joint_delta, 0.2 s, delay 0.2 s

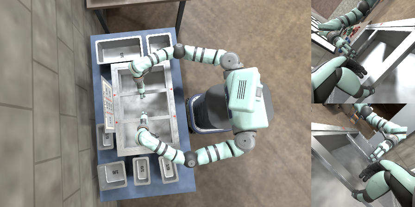R joints 83 43 -36 60 136 -104 -27, 638 -132 156, -1 14 -99, 1 99 14, 31, tips 12 17 104, 18 61 105, 3 61 105. L joints 92 35 -49 56 134 -91 -28, 639 33 156, 0 -11 -99, 2 99 -11, 32, tips 12 -17 105, 18 -61 106, 3 -62 106. Torso joints 145. Base. Camera 581 114 1349, -1 -14 -99, -99 11 0

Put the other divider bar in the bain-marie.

R500503501500503497500499t501501500i500500500m500500500 L500502501502501499501499t500499500i500500500m500500500
